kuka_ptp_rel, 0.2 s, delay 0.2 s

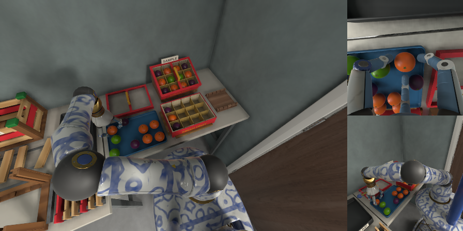R joints -86 61 -71 91 60 73 34, 425 355 44, 0 0 -100, 87 -49 0, 61, tips 0 -38 146, 33 19 146, -33 19 146. Torso joints 479. Base. Head -16 56. Camera 9 132 671, 54 -15 -83, -27 -96 0

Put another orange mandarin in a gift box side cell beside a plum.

GRIP(59.8)
SET_thumb({thumb_x 0.0, thumb_y 1.0, thumb_z 0.0})
SET_index({index_x -1.1, index_y -0.5, index_z 0.0})
SET_middle({middle_x 1.0, middle_y -0.6, middle_z 0.0})
